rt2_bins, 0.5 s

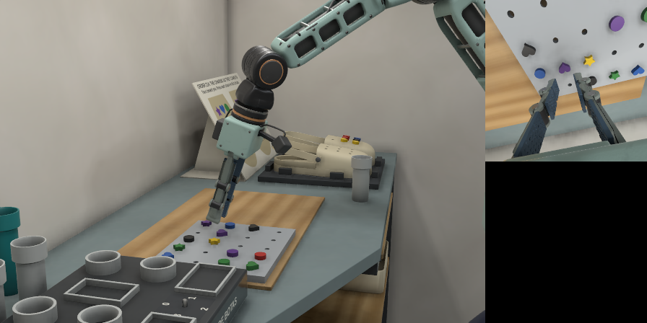R 601 213 73, 31 -1 -95, 1 100 0, 30. Base. Camera 258 1241 401, 27 -94 -21, -96 -28 0

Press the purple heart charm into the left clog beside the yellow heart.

0 128 129 121 128 128 128 200 128 128 128
